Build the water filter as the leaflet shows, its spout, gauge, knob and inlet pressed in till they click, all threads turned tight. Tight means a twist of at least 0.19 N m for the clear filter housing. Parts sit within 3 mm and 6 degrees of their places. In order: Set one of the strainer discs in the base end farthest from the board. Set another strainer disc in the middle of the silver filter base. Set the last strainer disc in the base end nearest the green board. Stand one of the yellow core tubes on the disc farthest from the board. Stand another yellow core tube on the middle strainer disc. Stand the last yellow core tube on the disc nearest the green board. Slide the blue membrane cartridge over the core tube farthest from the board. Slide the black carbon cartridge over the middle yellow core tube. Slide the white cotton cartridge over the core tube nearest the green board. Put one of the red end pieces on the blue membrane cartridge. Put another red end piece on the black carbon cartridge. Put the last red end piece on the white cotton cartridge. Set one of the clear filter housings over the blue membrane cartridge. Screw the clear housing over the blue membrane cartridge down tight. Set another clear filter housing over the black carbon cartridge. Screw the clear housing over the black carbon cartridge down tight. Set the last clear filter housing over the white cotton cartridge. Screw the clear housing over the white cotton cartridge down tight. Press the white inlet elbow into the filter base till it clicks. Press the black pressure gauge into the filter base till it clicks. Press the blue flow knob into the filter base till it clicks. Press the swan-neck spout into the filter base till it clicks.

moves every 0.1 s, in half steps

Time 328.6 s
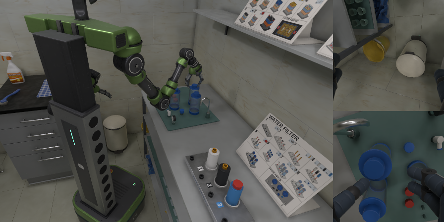C534 R551657576500600499402500480053t500465645i512534647m488534646e494667533 L378708602534590527407537494126t500575645i512426647m488426647e342674512

R408512644502456500500
R408514642502456500500
R408522640502458502500
R414550626502462502500
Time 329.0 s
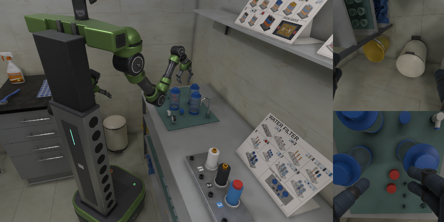C534 R538659596500600499408500460053t500465645i512534647m488534646e487666541 L378708602534590527407537494126t500575645i512426647m488426647e342674512

R424584610502466500500
R440620584502474500500
R458642560502480500500
R472650536502488500500
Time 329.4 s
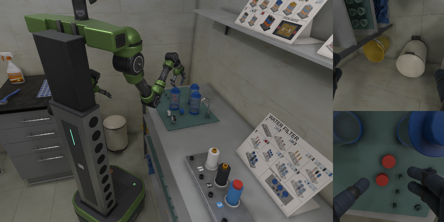C534 R527678612500600499417499445053t500465645i512534647m488534646e479669541 L378708603535590527407537494126t500575645i512426647m488426647e342674512

R482646522502492500500
R490624510
R494596502
R498560500
